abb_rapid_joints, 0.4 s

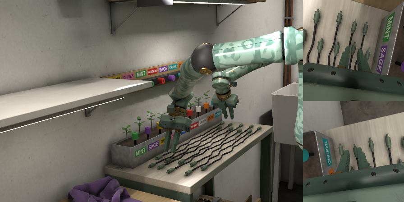R joints 82 27 -108 67 -143 101 -76, 545 -308 911, 1 -46 -89, -100 -2 0, 21. L joints 89 16 -123 65 -124 93 -64, 537 235 909, 0 45 -89, 100 0 0, 20. Torso joints 408. Base. Camera -202 1384 1362, 57 -80 -20, -82 -57 -4
T_ROB_R: MoveAbsJ [82.2,27.4,-107.7,66.5,-142.9,100.5,-75.5], vmax, fine, tool0;
T_ROB_R: g_MoveTo 20.9;
T_ROB_L: MoveAbsJ [89.5,15.5,-123.4,64.7,-124.0,93.0,-63.6], vmax, fine, tool0;
T_ROB_L: g_MoveTo 20.0;
Set_torso [407.7];
Set_base [0.0,0.0,0.0];

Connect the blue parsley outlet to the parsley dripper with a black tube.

T_ROB_R: MoveAbsJ [81.8,27.3,-107.7,66.5,-143.1,100.2,-75.1], vmax, fine, tool0;
T_ROB_L: MoveAbsJ [88.9,18.3,-123.7,71.4,-130.5,88.0,-52.2], vmax, fine, tool0;
